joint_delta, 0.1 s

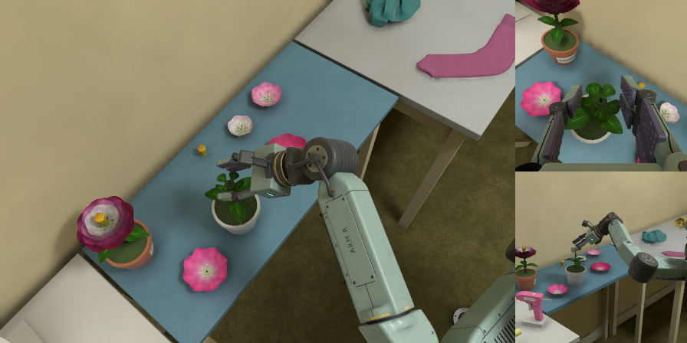R joints -88 104 71 116 113 74 -75, 756 277 208, 69 36 -63, 57 -80 17, 51. Torso joints 532. Base. Camera 411 483 942, 37 -31 -87, -73 -68 -8

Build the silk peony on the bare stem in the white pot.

R499490514510517495491515 B500500500
